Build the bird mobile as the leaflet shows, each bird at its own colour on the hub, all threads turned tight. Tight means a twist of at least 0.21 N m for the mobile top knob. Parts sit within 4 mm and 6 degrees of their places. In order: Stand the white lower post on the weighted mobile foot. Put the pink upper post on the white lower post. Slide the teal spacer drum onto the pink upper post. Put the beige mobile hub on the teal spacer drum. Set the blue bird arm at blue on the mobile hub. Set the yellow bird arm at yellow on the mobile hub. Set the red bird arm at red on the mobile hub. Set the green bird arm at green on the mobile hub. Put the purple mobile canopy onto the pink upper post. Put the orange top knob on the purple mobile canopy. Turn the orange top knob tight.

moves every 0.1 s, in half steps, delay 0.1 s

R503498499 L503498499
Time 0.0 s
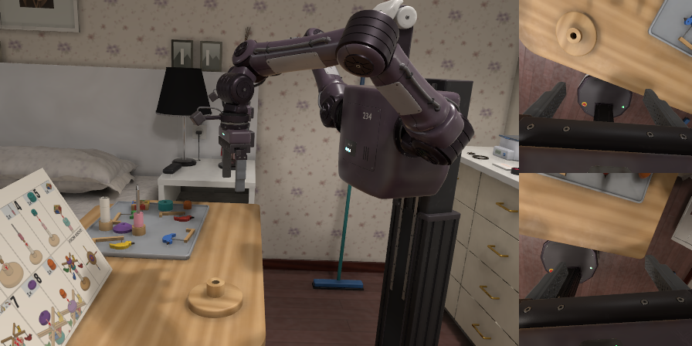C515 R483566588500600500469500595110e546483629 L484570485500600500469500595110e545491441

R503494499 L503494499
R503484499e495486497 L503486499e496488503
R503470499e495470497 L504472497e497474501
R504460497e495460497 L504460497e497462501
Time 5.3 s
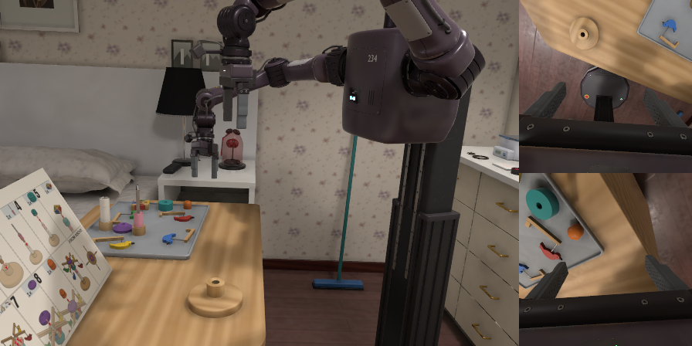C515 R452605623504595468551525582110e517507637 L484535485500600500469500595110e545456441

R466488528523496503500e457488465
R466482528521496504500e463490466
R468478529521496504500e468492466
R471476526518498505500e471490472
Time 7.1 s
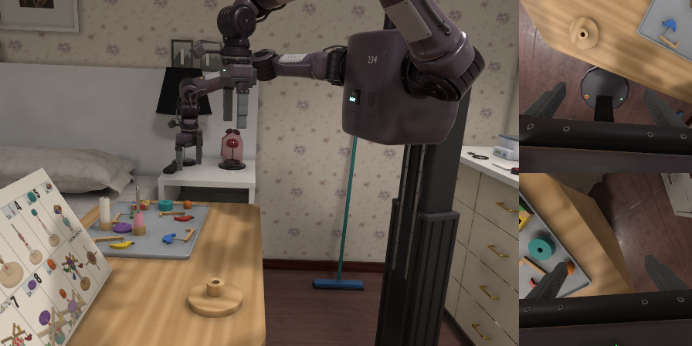C515 R436599636500600500545500589110e505501626 L484535485500600500469500595110e545456441

R503504499499500502460 L513508473500500500460e511490488
R503510499501502503460 L524518447500500500460e523490467
R505506498502502501460 L533526429502500501460e530502450
L538530420
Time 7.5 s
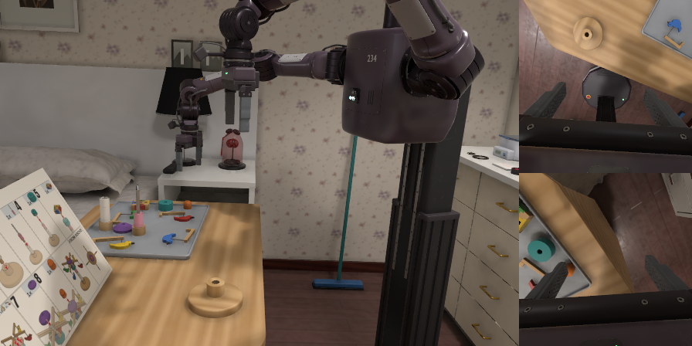C515 R435600636500600500546500589110e505501626 L486537480500600500469500595110e548454437

L540530417500500500460
R503498499500500500460 L539532419500500500460
R504500500500500500460 L538532420500500500460e538516452
R504498500500500500474 L538532420500500500462e539516457
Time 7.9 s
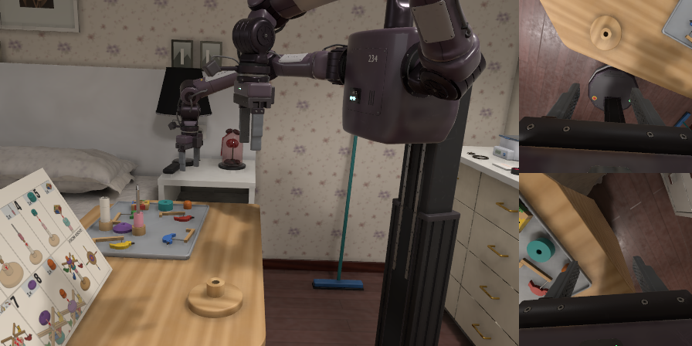C515 R436600636500600500546500589068e505502626 L494544462500600501469499595064e557458423

L539530419e541520458
L540530417e541526458
L537530418e539532457
L535530421e539530463
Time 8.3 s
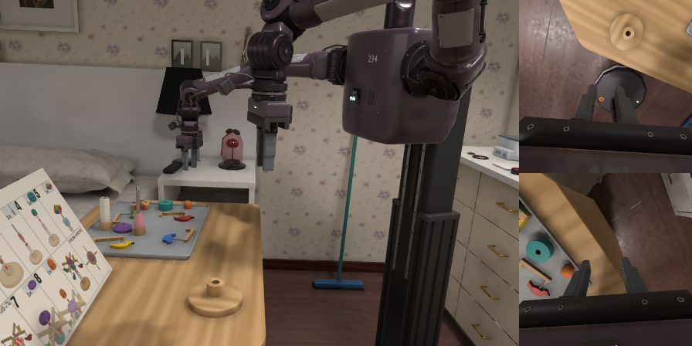C515 R436601636500600500546500589042e505502626 L501550447500600501470499595026e568463413

L532528431
L527520446
L515510470
L507502490
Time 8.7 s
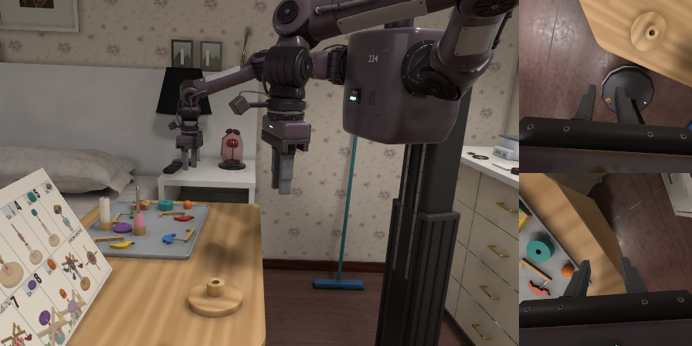C515 R436600636500600500546500589042e505502625 L509557430500600501469499595026e577468406

hold
L503498499
hold
hold
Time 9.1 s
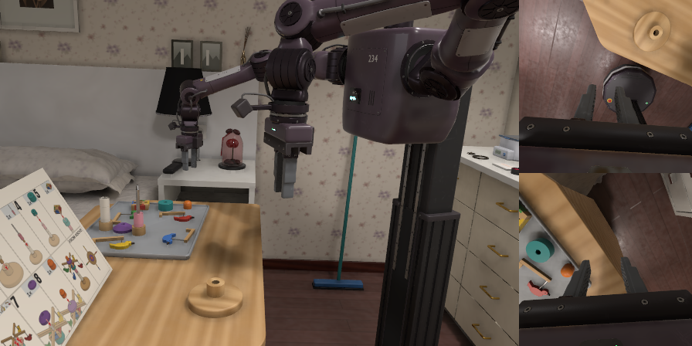C515 R436601636500600500546500589042e505502625 L509558429500600501470499595026e578469406

hold
L506498496
hold
hold
hold
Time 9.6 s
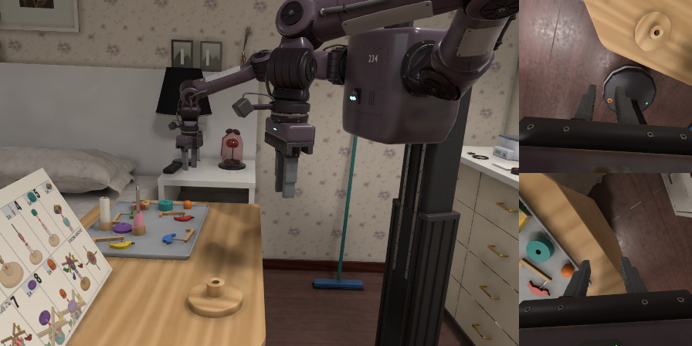C515 R436600636500600500546500589042e505502625 L510557429500600501469500595026e579469405

B501500503
B505499513
B510497529
B516495544
L497502496500500500500 B521494556
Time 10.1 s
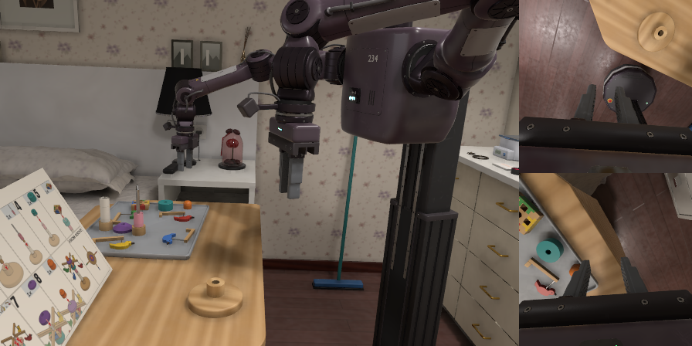C515 R430600629500600500542500591042e499502621 L512557425500600500465500594026e581469405

L499502497 B524494564
B525494569
B525494569
B524494565
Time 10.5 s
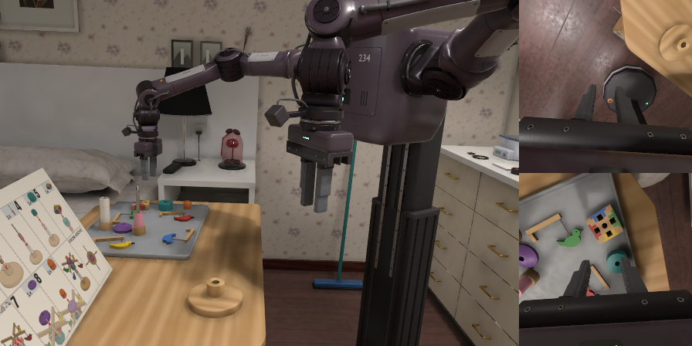C515 R403601594500600500524500597042e473502600 L522558410500600500448500586026e595469403

B521495558
B517496547
B512497534
B507498518
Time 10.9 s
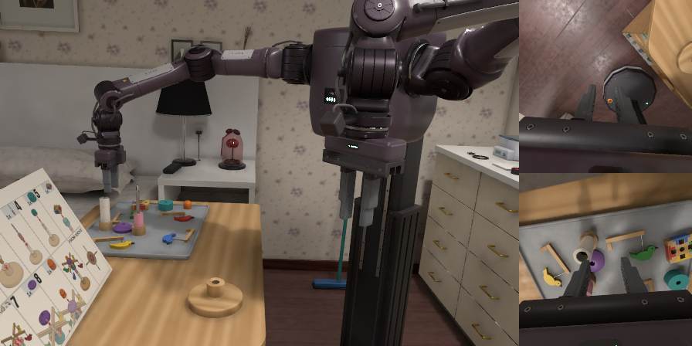C515 R385601557500600500507500600042e453502576 L536558397500600500434500575026e608469404

hold
hold
hold
hold
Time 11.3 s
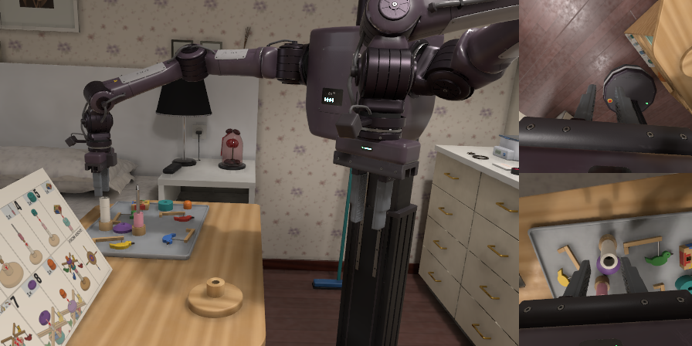C515 R383600551500600500504500600042e450502572 L538557396500600500432500573026e611469404

hold
hold
hold
hold
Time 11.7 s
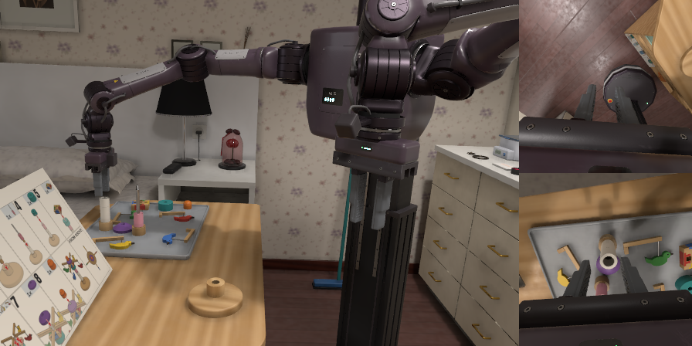C515 R383601551500600500504500600042e450502571 L538558395500600500432500573026e610469404

hold
hold
R507518504500488500500
R510538507500476500500
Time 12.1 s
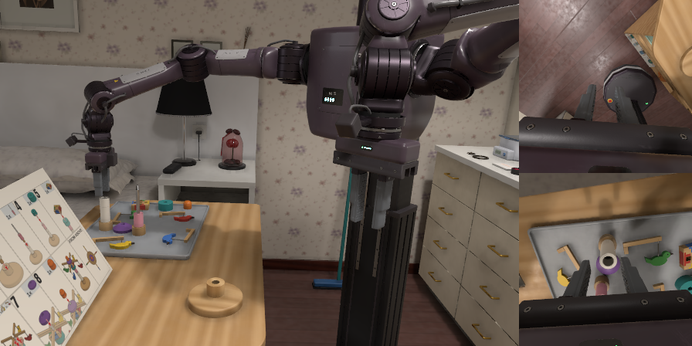C515 R383600551500600500504500600042e450502571 L538557396500600500432500573026e610469404

R508548506500476500500
R504546502499482502500
R504538500499490502500
R504526500500498500460
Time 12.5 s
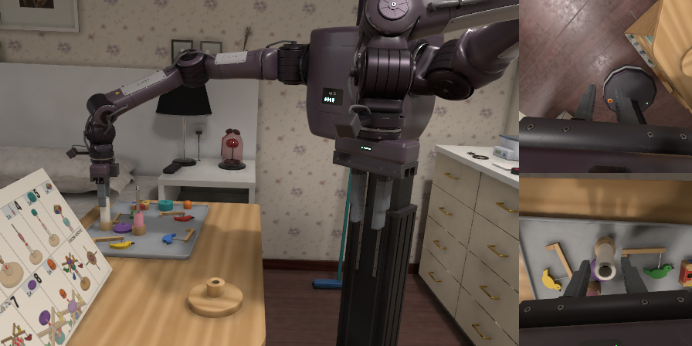C515 R384610552500600500488500599042e450506569 L538557395500600500432500573026e610469404

R504514500500500500460
R503504499499500502460
hold
R504498502500500500469
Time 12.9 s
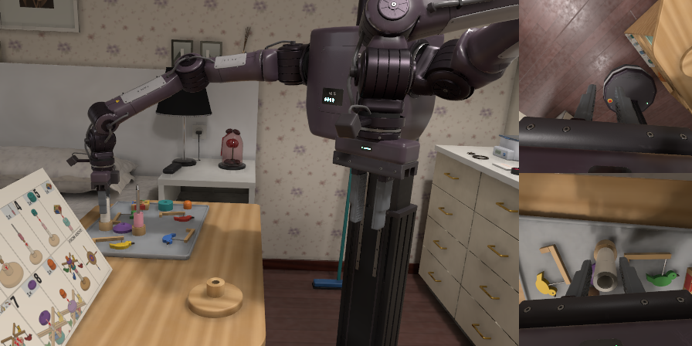C515 R384615552500600500486500599031e450509568 L538558395500600500432500573026e610469404

hold
hold
hold
hold
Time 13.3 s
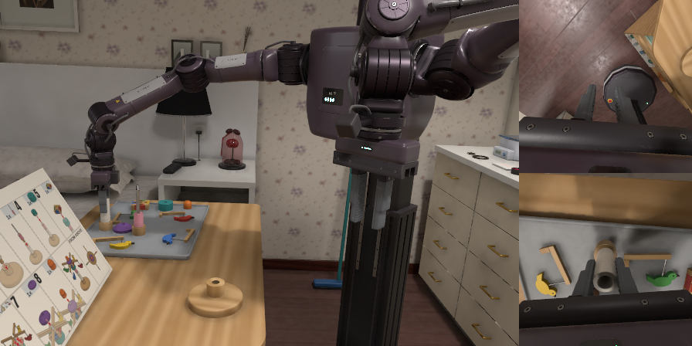C515 R384615552500600500486500599027e449509568 L538557395500600500432500573026e610469404

hold
hold
R504498502
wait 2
R504468500
R509440496500498500500
R530440471500488500500
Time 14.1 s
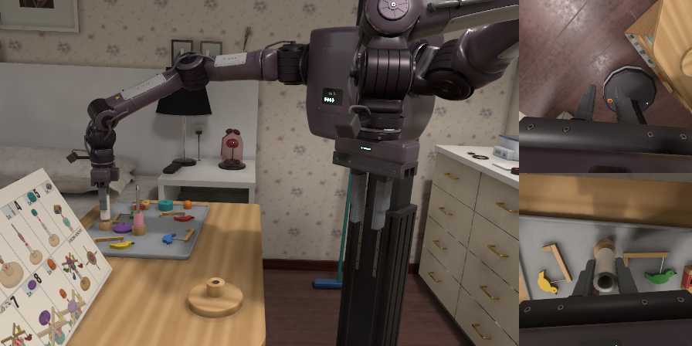C515 R384610552500600500486500599027e450508569 L538558395500600500432500573026e610469404

R556456443500476500500
R567470429500472500500
R571480426500472500500
R569484425500472500500
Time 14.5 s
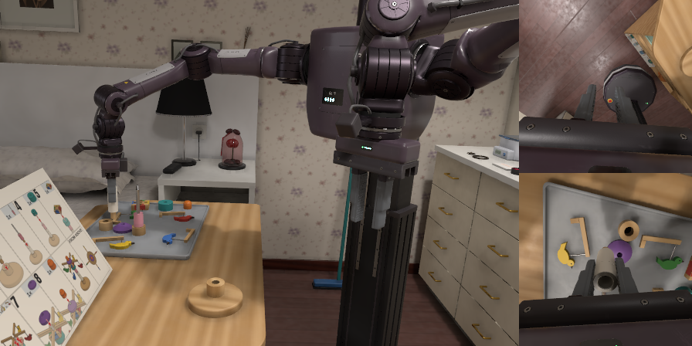C515 R395602540499600500470500595027e452501578 L538557396500600500432500573026e610469404

R569486425501474498500
R571488426501474498500
R572488424500472500500
R571488426498472499500e491490473
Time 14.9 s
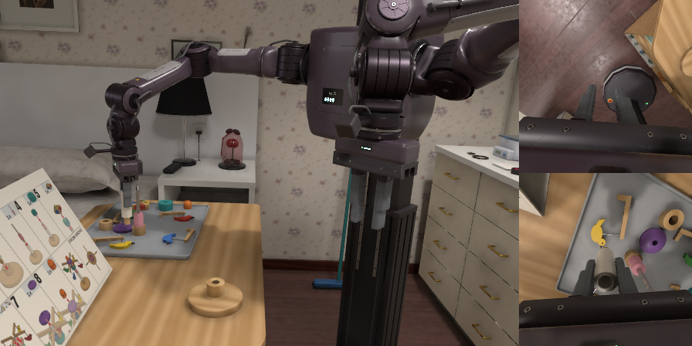C515 R410600524500600500450499587027e452500578 L538558395500600500432500573026e610469404

R571490426498472499500
R569492425500472500500
R569492425500472500500e488494449 Le493500501
R569492425500472500500e488486445
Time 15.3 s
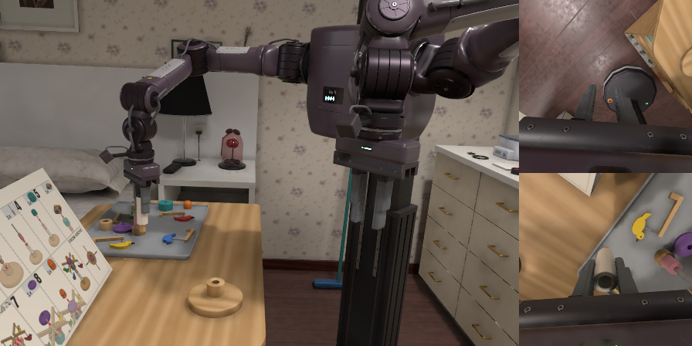C515 R426598507500600500433500574027e450498572 L538558395500600500432500573026e610468404

R571492426500474500500e489488436
R571492426500474500500
R571492426500472500500
R568492427498472499500
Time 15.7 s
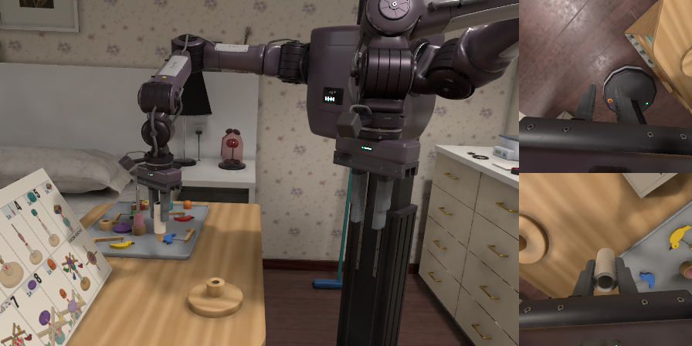C515 R441597491499600500419499559027e448496560 L538557395500600500432500573026e610468404

R568492427498472499500
R568494427500472500500e507496414
R568494427500472500500e512494414
R568494427500474500500e515502416
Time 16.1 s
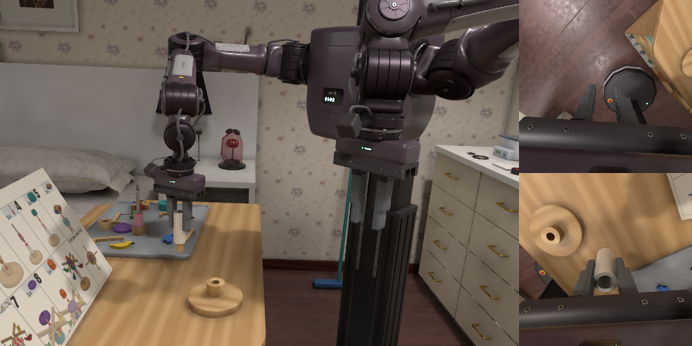C515 R456595474499600500408499540027e448496544 L538558395500600500432500573026e610469404

R570494428500474500500e519502418
R565496434498474499500e527498420
R556496441498476499500
R544492453500482500500
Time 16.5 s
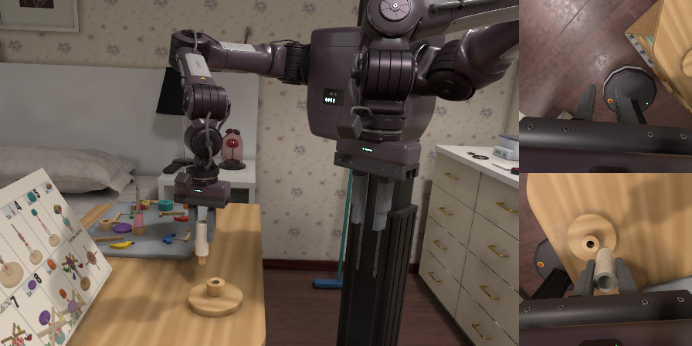C515 R471595459500600500402500521027e453495526 L539558395500600500432500573026e610469404

R533494465500488500500
R520500483498492499500
hold
R500500504500500500500
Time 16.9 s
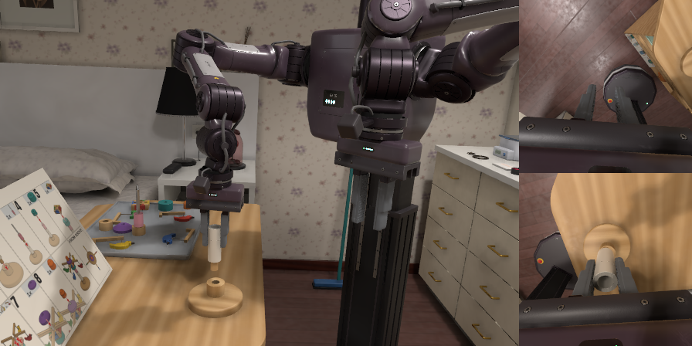C515 R477594452500600500401500512027e457496518 L539558395500600500432500573026e611469404

R500498504
hold
hold
hold
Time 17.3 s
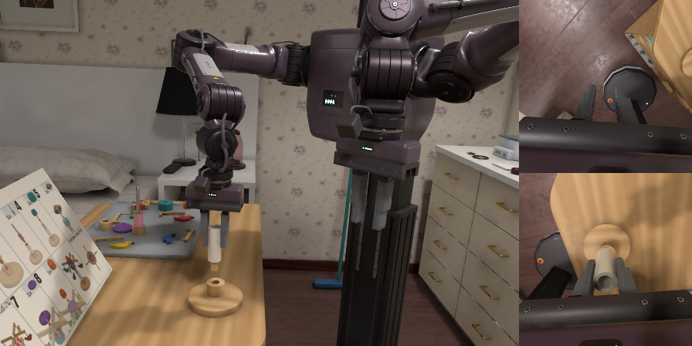C515 R477594452500600500401500513027e457496517 L539558395500600500432500573026e610469404

R497500505
hold
hold
hold
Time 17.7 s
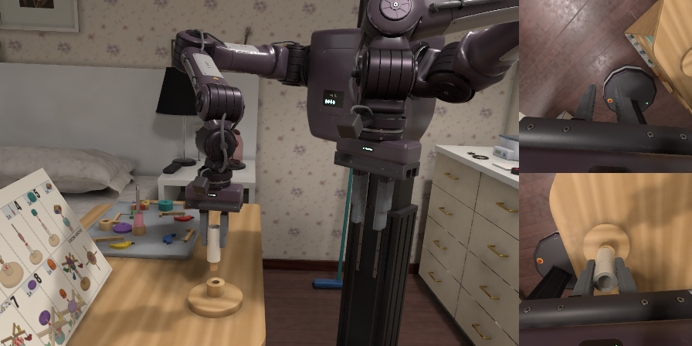C515 R476594452500600500401500513027e457496518 L539558395500600500432500573026e611469404

R503512517
R503524530
R502530532
R504530524
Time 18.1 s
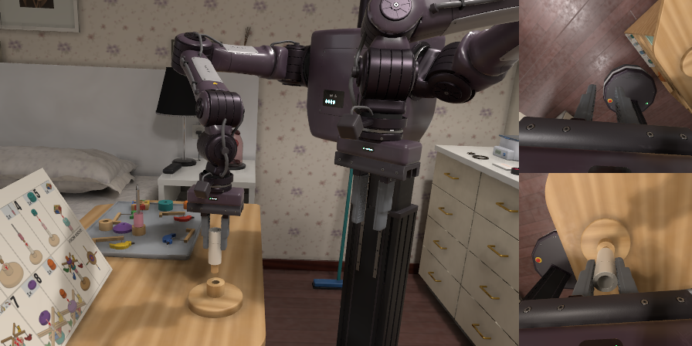C515 R477598456500600500401500513027e456497520 L539558395500600500432500573026e611469404

R502528514
R501522507
hold
R501502503
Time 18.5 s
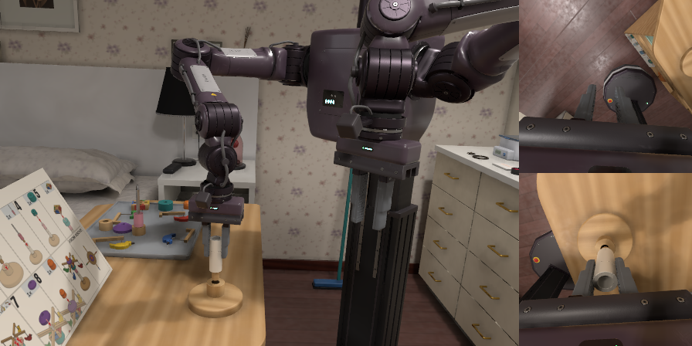C515 R477604458500600500401500513027e455501521 L539558395500600500432500573026e610469404

hold
hold
hold
R499502502
R499506502
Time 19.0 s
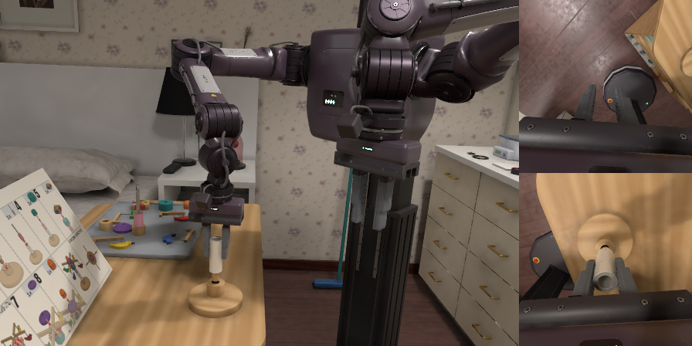C515 R477604458500600500401500513027e455501521 L539558395500600500432500573026e611469404

R501508503
R501508503
R500508504
R500508504
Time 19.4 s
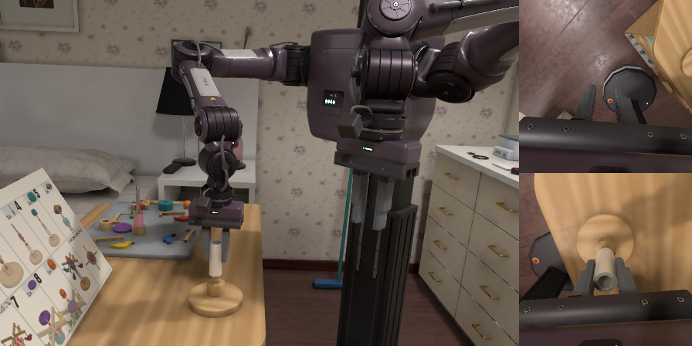C515 R477606458500600500401500513027e455502521 L539558395500600500432500573026e611469404

R501508503
R499510502
R499510502
R501508503
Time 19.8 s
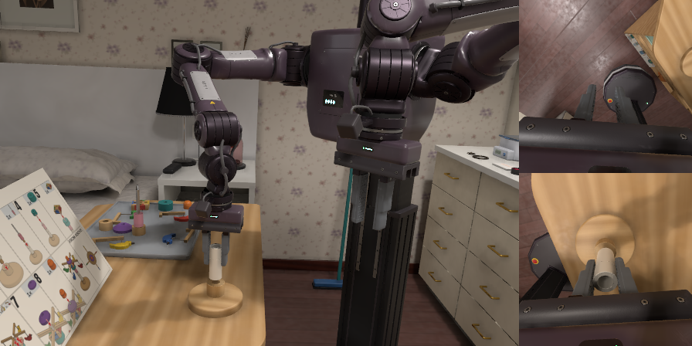C515 R477608458500600500401500513027e455503520 L539558395500600500432500573026e611469404

R500508504
R500508504
R501508503
R499506502
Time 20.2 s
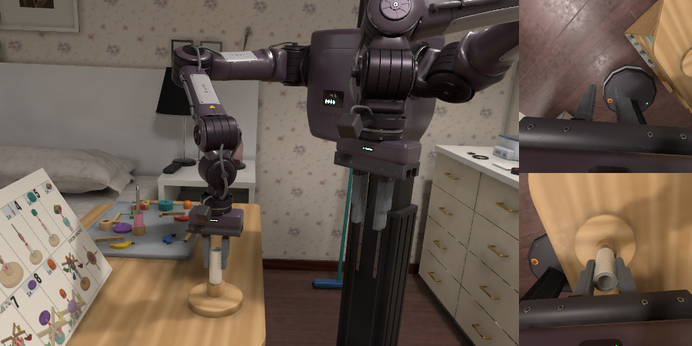C515 R477610458500600500401500513027e456505520 L539558395500600500432500573026e610469404

hold
R500502504
hold
hold
R499498502
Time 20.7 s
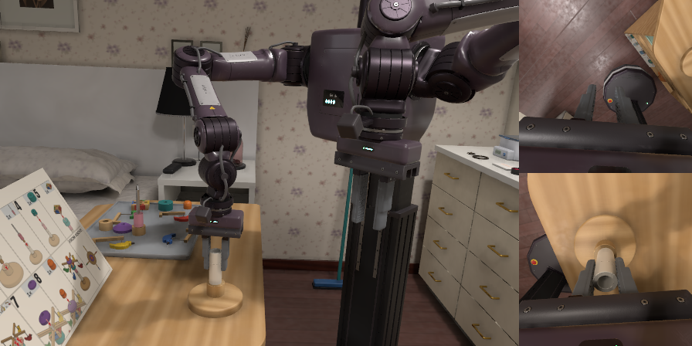C515 R477611458500600500401500513027e456505520 L539558395500600500432500573026e610469404

hold
hold
hold
R501500503499500502514
hold
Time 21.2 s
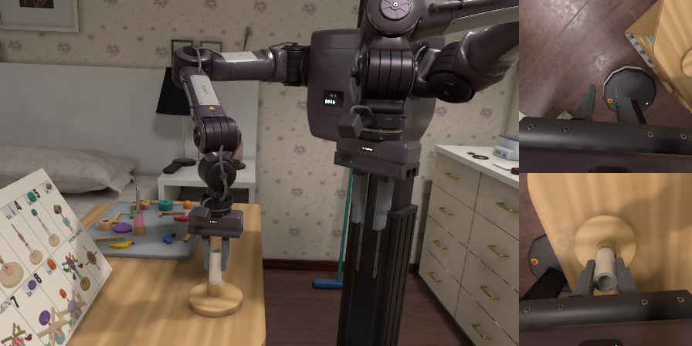C515 R477611458500600500401500513027e456505520 L539558395500600500432500573026e610469404

hold
hold
hold
hold
